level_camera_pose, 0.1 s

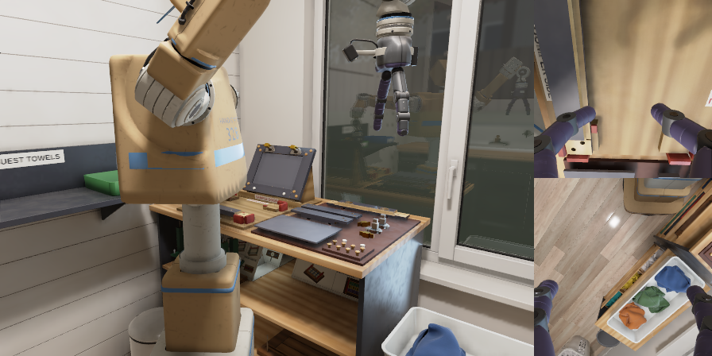R 219 29 640, 0 100 0, 3 0 100, 126, tips 0 -74 146, 0 74 147. L -148 329 1498, 10 99 -8, 58 0 81, 56, tips 0 37 146, 0 -36 146. Base. Camera 1310, 0 19 98, 100 0 0
R555507410500600500503500600126t500500500i500500500 L463582625510599492558500581056t500500500i500500500 B500500500

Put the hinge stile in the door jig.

L463582625510599492558501581056t500501500i500499500 B506500442
